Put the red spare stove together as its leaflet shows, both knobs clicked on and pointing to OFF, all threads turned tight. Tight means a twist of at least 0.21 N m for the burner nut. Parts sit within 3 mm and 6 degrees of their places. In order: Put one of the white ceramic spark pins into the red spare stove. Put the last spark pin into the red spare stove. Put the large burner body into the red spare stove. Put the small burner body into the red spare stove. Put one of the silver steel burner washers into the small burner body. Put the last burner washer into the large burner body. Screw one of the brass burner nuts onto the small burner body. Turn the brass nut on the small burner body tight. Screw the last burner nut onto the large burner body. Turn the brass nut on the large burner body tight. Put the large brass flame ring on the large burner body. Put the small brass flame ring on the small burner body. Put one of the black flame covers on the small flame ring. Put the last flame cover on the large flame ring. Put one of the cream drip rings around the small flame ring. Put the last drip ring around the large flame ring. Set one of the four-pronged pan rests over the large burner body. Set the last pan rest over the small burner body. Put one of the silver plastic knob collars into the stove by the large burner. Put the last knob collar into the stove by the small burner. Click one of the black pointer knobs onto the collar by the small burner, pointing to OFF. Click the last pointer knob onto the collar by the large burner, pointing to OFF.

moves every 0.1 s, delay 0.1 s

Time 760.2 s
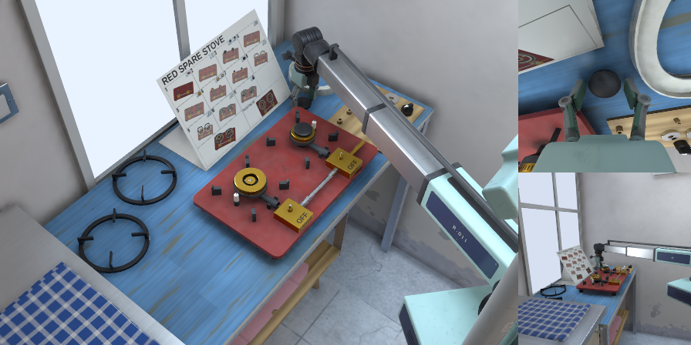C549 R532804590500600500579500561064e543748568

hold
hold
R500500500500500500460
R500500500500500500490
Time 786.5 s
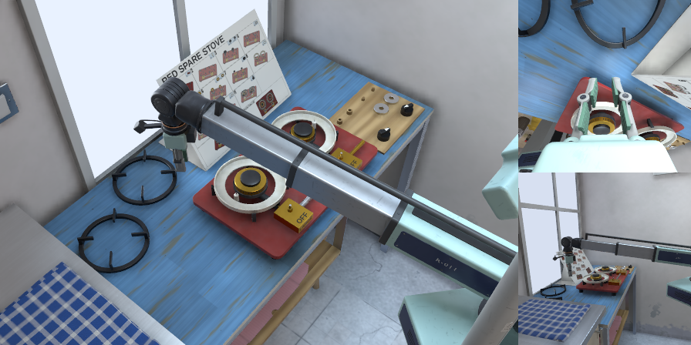C549 R444777502501600501506499600024e465724489

R468515527499490501500
R479517518499493501503
R490514509
hold
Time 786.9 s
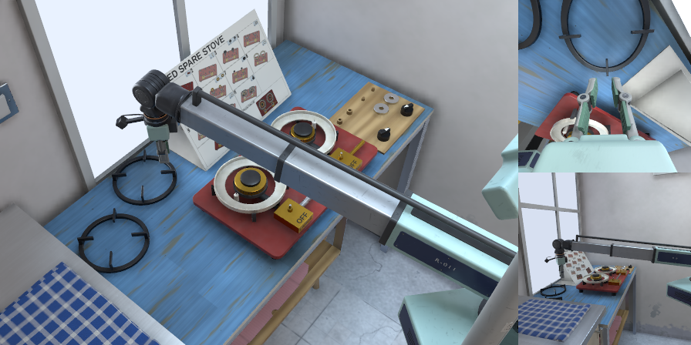C549 R432782512500600500493500600024e453728499

hold
hold
hold
hold
R499511500
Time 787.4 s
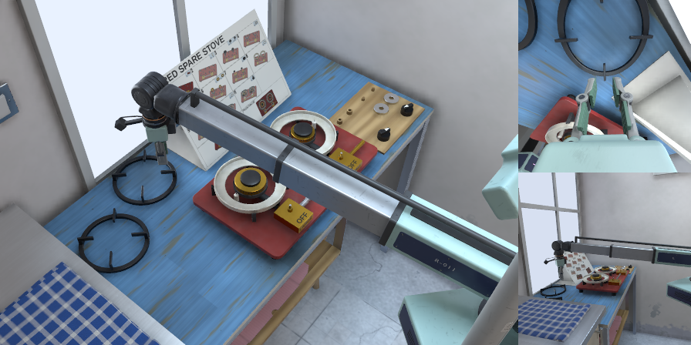C549 R431784513500600500491500600027e452730500

R499522500
R499531499
R500533499
R500531499
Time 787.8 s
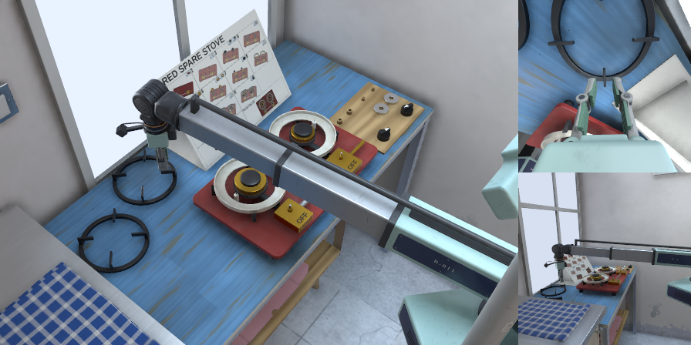C549 R431791513500600500492500600027e452735500

R500526500
R500517500
R500508500
hold
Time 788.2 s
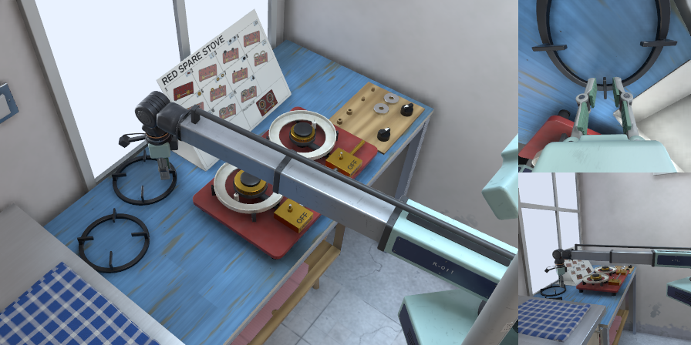C549 R431799512500600500492500600027e452743500

hold
R500500500501500500473
hold
hold
hold
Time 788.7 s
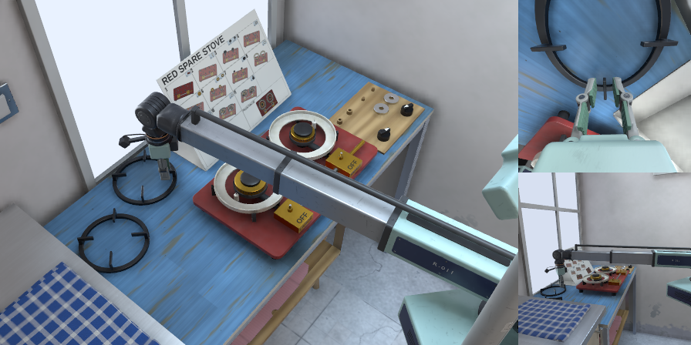C549 R431800512500600500491500600027e452744499

hold
hold
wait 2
R500489500
R501477500
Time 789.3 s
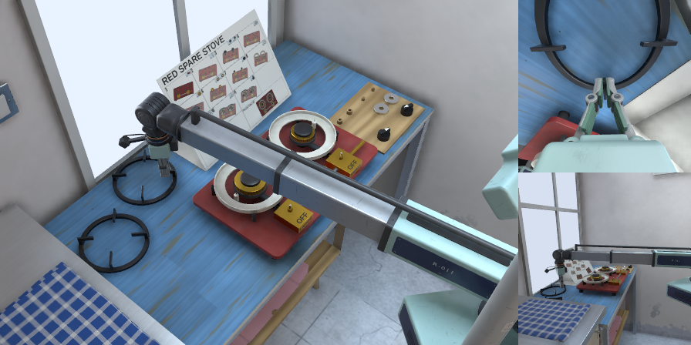C549 R431800512500600500492500600005e452744499

R503459498
R507446496
R514441491
R523441486
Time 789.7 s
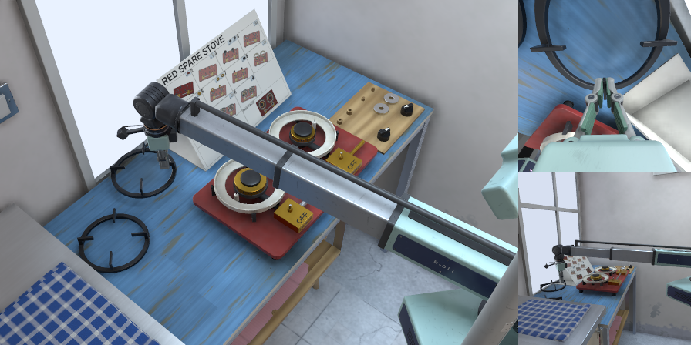C549 R431791512501600501491500600005e452734499

R535452478
R545465473
R553480469499500501500
R557490469
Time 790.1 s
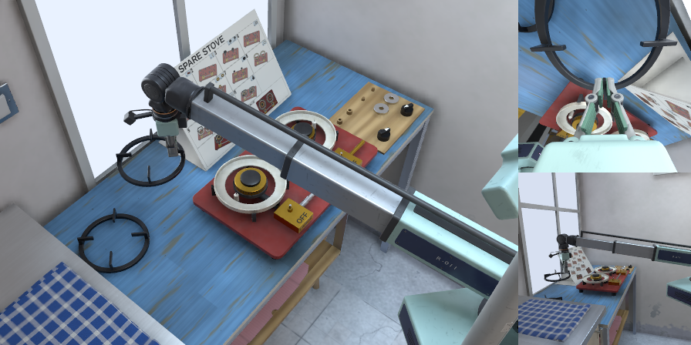C549 R442771506500600501491499600005e463719493

R561496472
R563499476500499501500
R565499482
R566499487
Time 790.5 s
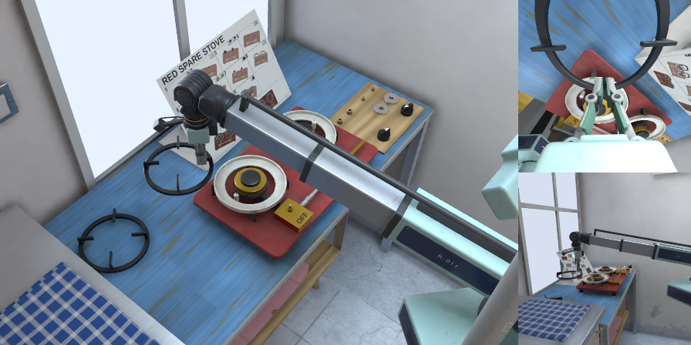C549 R462769496500600500491500600005e483717483

R566499494
R566499499
R565501502
R562502503
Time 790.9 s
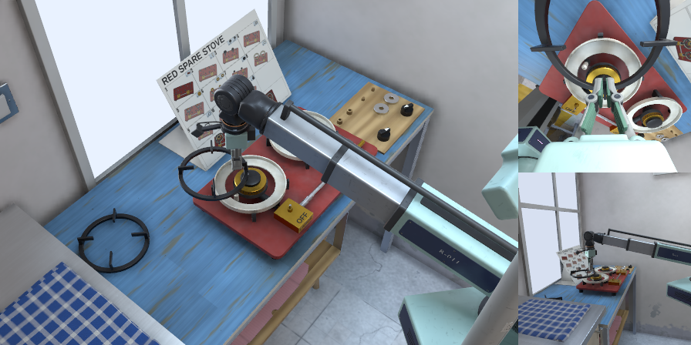C549 R485769492499600500490500600005e505718478

R551505503
R537506503
R521505502
hold
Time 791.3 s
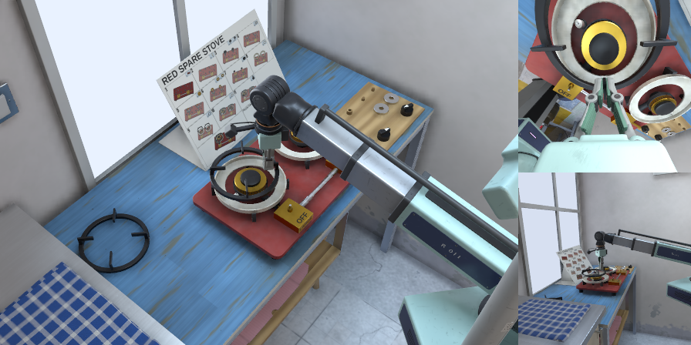C549 R503771493499600500490500600005e523720478

hold
hold
R500509500500499501500
R500518500
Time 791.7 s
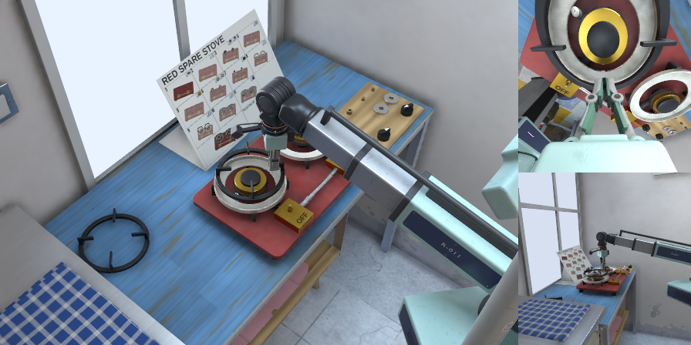C549 R506772493500600500491500600005e525720478

R500521500
R500516500
R500512500
R500510499
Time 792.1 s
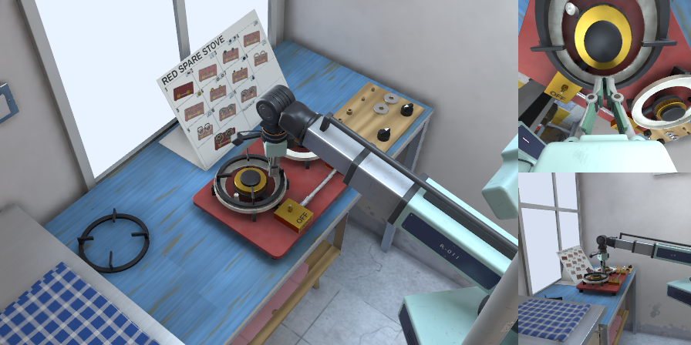C549 R506778494499600500490500599005e525726478

R500507499
hold
hold
R500500500500500500516
hold
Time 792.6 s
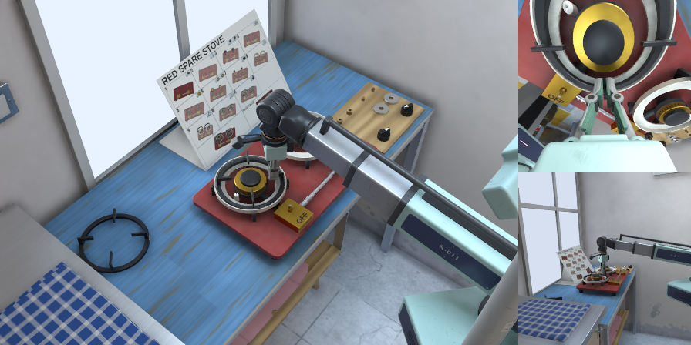C549 R506781493499600500490500599005e525728478

hold
hold
hold
hold
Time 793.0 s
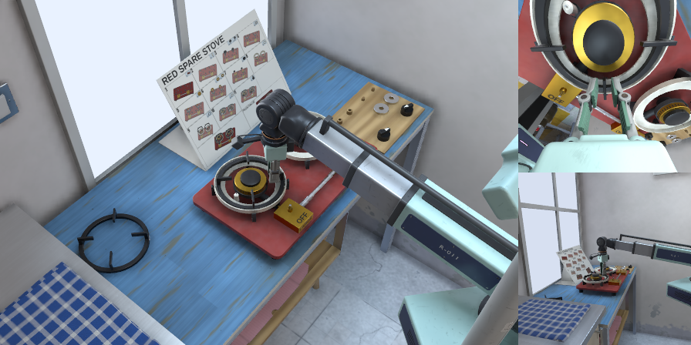C549 R506781493499600500490500599022e525728478

R499490500
R496480499
R483474493
R468476487
R453483481
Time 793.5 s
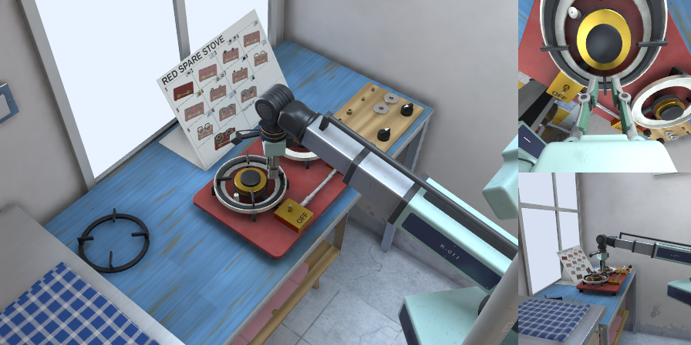C549 R505777493499600500490500599022e524724477

R445489479
R441494477
R440497476500500500503
R440498476500500500503
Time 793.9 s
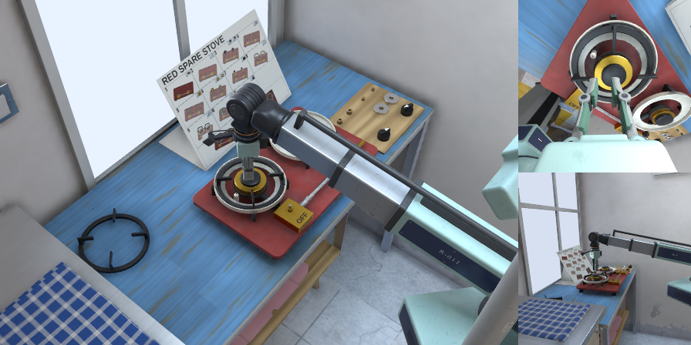C549 R486771486499600500490499599022e507719473

R441499476
R440499476
R440500476
R440500476
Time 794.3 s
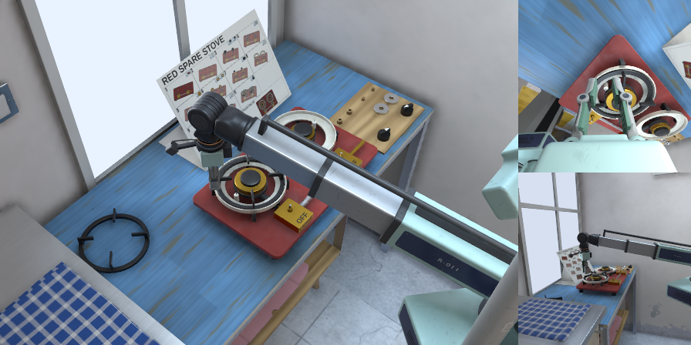C549 R466770478500600501490499599025e488718466

R441501477
R441502477
R442504476499500500500
R443508477
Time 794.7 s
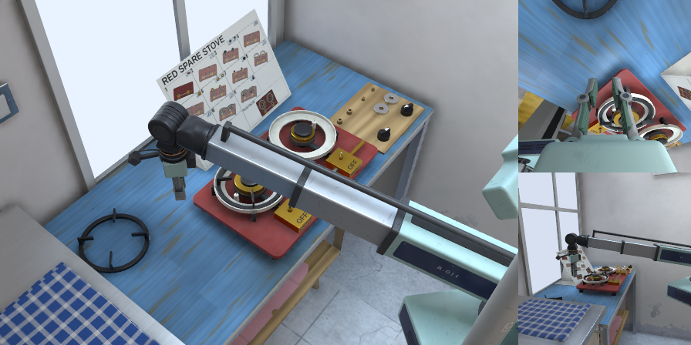C549 R445770470500600501490499599025e468718460

R445512478
R450519480
R456525482
R469528488
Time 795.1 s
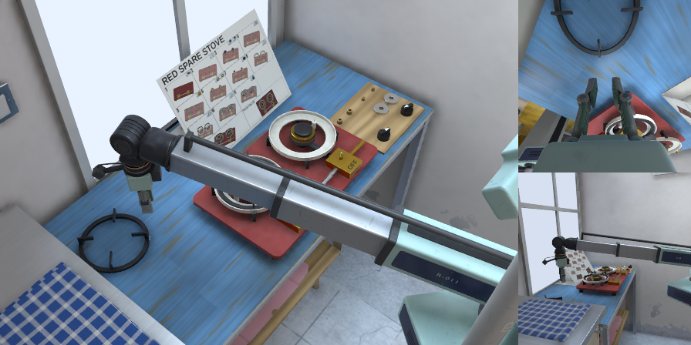C549 R426774463500600500490500599025e449721455

R482527493
R493518497
hold
hold
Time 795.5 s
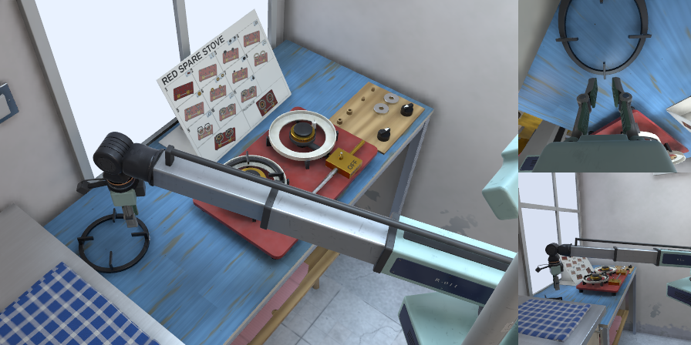C549 R418783460500600500490500599025e441729452

R500500500
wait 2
R500511500
R500522500
R499532500
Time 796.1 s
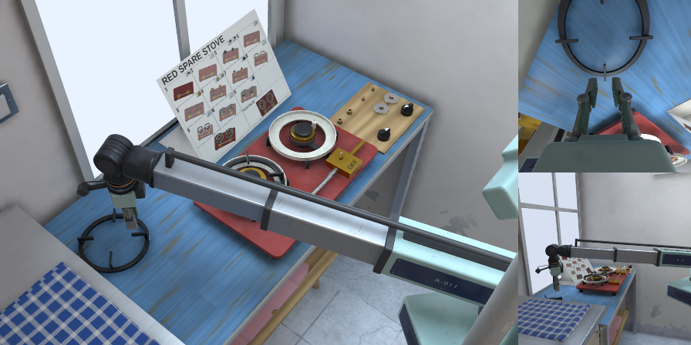C549 R418784459500600500490500599025e441730452

R499533500
R500531500
R500525500
R500517500
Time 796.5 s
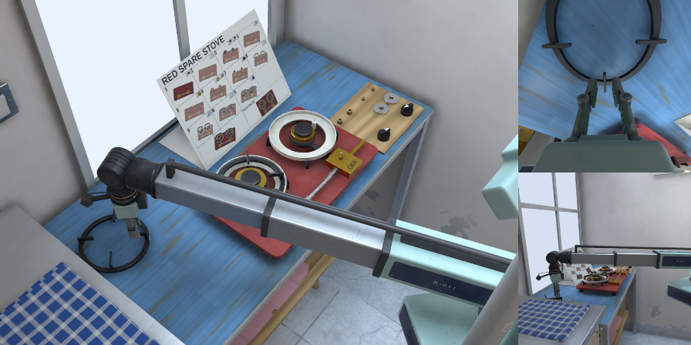C549 R417795459500600500490500599025e441740452

hold
hold
hold
R500500500500500500475
hold
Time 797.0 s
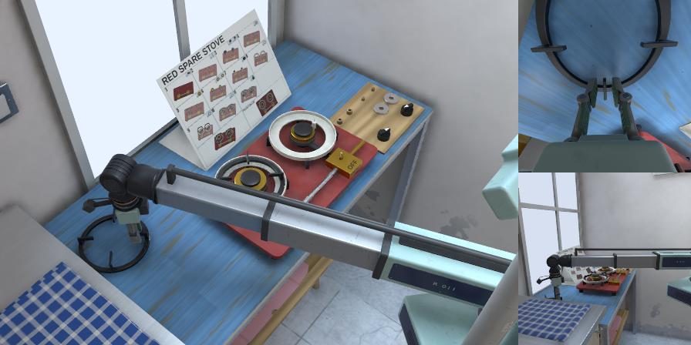C549 R417800459500600500490500599025e441744452

hold
hold
hold
hold
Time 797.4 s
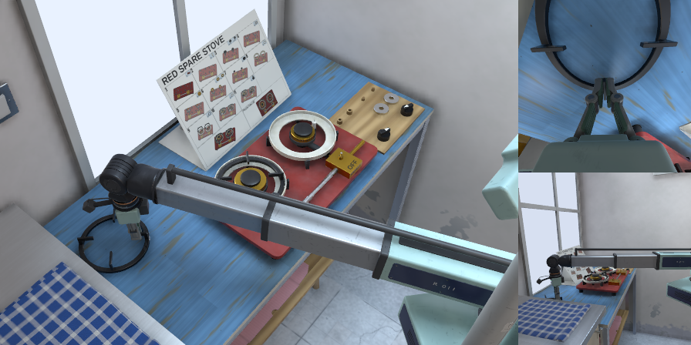C549 R417800459500600500490500599005e441744452

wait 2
R500489500
R501477501
R504460503
R509447506
R517443511
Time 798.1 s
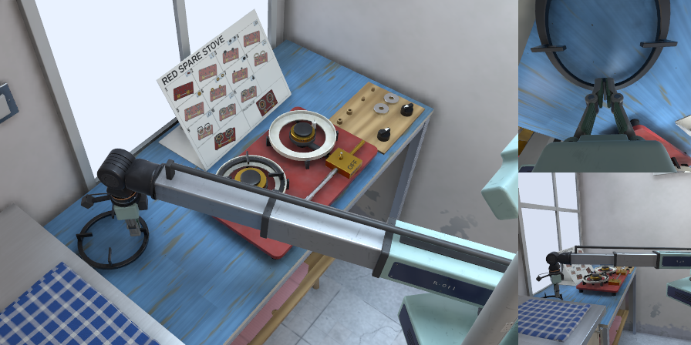C549 R418793460501600500490500599005e441738452

R526443516
R536452523
R543461528
R550472532
